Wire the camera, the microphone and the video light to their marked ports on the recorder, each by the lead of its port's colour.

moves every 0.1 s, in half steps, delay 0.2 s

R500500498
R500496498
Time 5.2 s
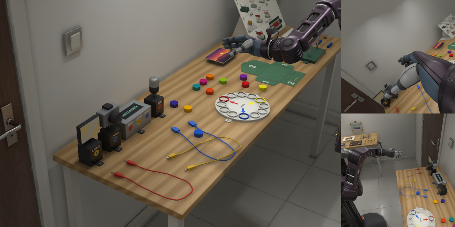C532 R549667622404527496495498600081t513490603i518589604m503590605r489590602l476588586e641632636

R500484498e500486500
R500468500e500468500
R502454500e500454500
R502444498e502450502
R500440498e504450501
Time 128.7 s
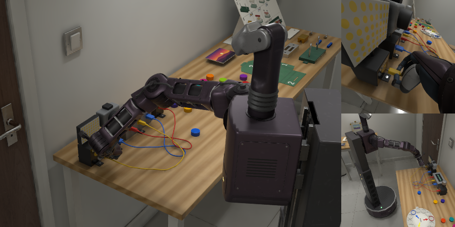C532 R447772617465590527561500579000t515528590i515549593m505529564r492535548l483532545e498689590

R499500502
R496498502
R493498502500502500500
R493498502500504500500
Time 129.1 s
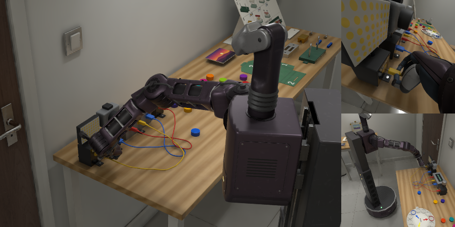C532 R447772617465590527560500580000t515528590i515549593m505529564r492535548l483532545e498690590

R492498501500506500500
R492498501500508503500
R490498500500508503500
R489498502500506500500
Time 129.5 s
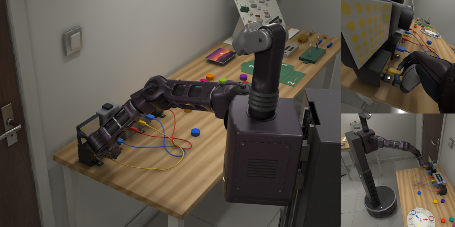C532 R446772618466590528562500578000t514529590i515549593m505529564r492535548l483532545e497690589

R490498500500504500500
R493500500
hold
hold
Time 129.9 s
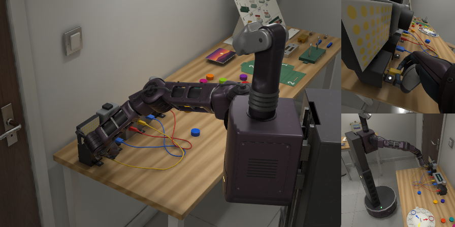C532 R445772618467590529566500575000t513530589i515551593m505529564r492535548l483532545e496692587

Rm500500508l499499501
hold
Rm500500508
Rm500500508
Rm500501509
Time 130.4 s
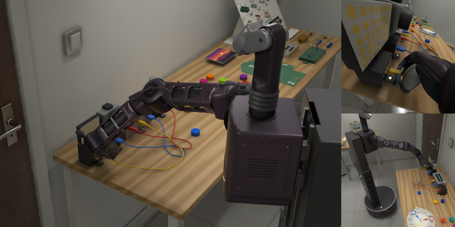C532 R445772618466590529566500575000t513530589i515551593m505528569r492535548l482531545e496692587

Rm500503510
Rm500506512
hold
hold
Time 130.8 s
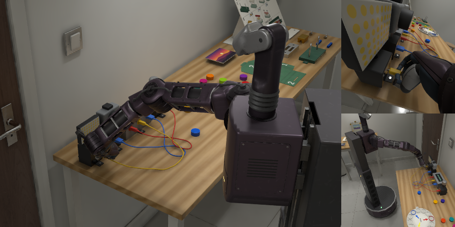C532 R445772618466590529566500575000t513530590i515551593m505526572r492535548l482531546e496692587

R492498504500502500500
R489500505
R488500506500504500500m500503501
R485500507500504500500m500505501
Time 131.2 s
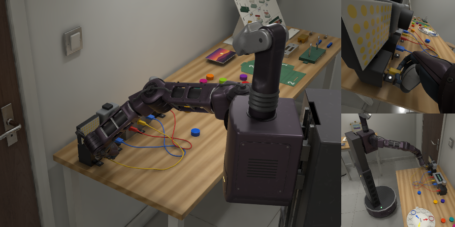C532 R445772618467590529566500575000t513530590i515551593m505526574r492535548l482531546e496692587

R483500510500504500500m499506502
R481500509500504500500m499505506
R481502509500504500500m499504509
R484502505502504501500m500503510
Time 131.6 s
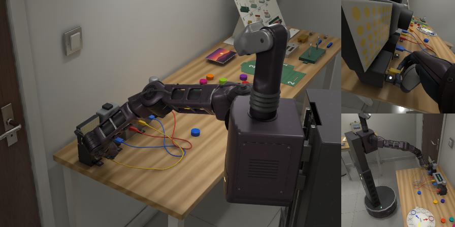C532 R444772618468590530568500573000t513531590i515551593m505528571r492535548l482531546e495693585

hold
Rm501499503
Rm502498504
Rm502498505
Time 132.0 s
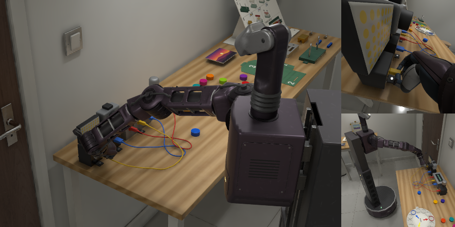C532 R443772619468590531570500571000t512531589i515551594m504528572r492535548l482531546e494695583

hold
R485502507500498500500t503514491i503482489m500500503
R488502506500494500500t499500500i500499500m499502500
R492502504500492500500t500498500i500502500
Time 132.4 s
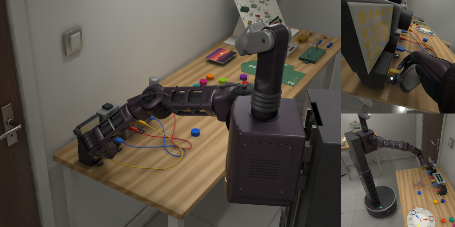C532 R444772619468589531570500572000t513531590i515551593m506527573r492535548l482531546e494695583

R496502502500490500500t500496500i499505500
R498500499500492500500t501489500i499510499m500502499r500500502l500500501
R500500500498494499500t500481500i498518497m500504495r500500503
R500498500498496499500t499485502i498512498m500506493r500499503l500501503
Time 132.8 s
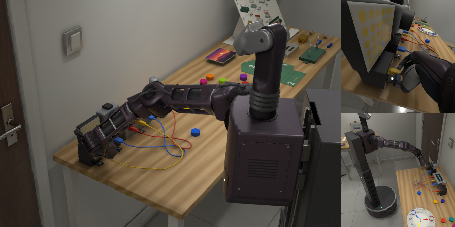C532 R443772619467589530567500574000t512529590i515553594m505528570r492535548l482531546e495693585

Rt500492501i499506499m500507493r500500502
R504494495m500505497r500500502
R508488493502502501500i500499500m500502500
R514476488502506501500r500500502l501500501
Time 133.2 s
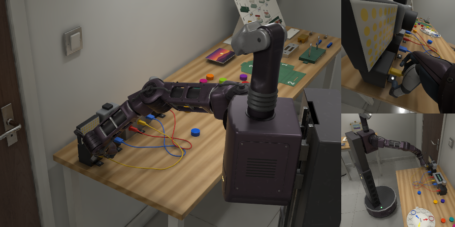C532 R443772619466590528564500577027t512511591i513568592m505534563r492534551l482532548e495692587

R520464483499508502500
R526450474495504506500r500500502l500501501
R534438470493498512500
R542426466489490519500
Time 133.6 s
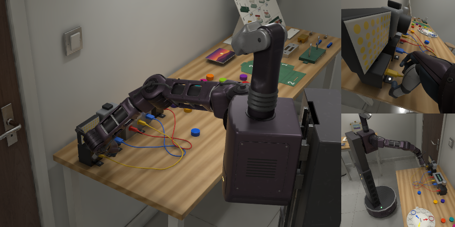C532 R445768617466589529566500575028t513511591i513568592m505536562r492534554l482532549e497688590

R547420463487484525500r500500501
R548418461484478528500
R547416460485476531500e600456563
R544418460486476529500
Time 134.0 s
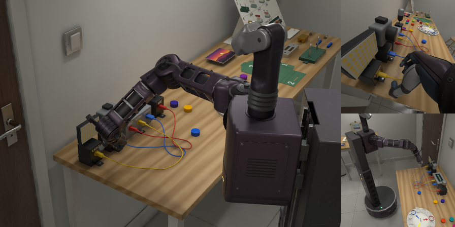C532 R452755611455586522561513578028t513511591i513567592m505536562r492534555l482533550e508676602

R542424464489478529500
R534440470491482523500
R524458478494488518500
R512476487497492510500
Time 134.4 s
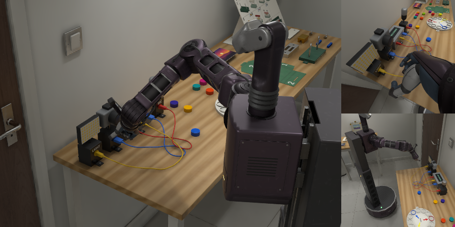C532 R459741604438578507547529584028t513511591i513567592m505536562r492534555l482533550e527670613

R503488492
R500496497
hold
hold
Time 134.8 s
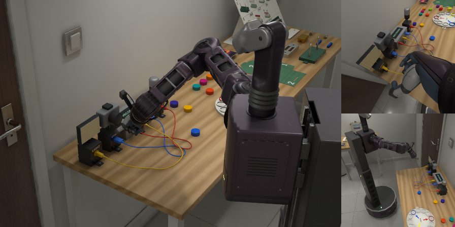C532 R463733600430571499536537586028t513511591i513567592m505536562r492534555l482533550e535670615

hold
hold
hold
R500500497
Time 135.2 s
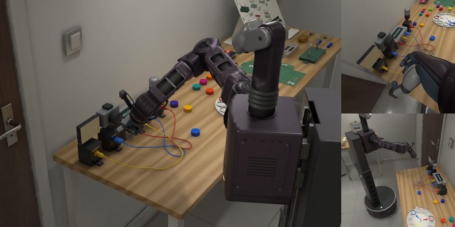C532 R463733600430571499536537586028t513511591i513567592m505536562r492534555l482533550e535670615

hold
hold
hold
hold
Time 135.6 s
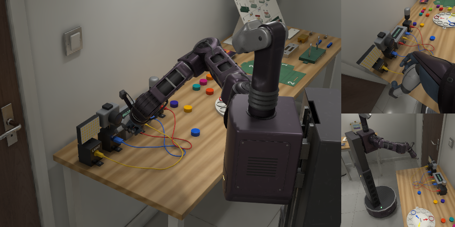C532 R463733600430571499536537586028t513511591i513567592m505536562r492534555l482533550e535670615

done
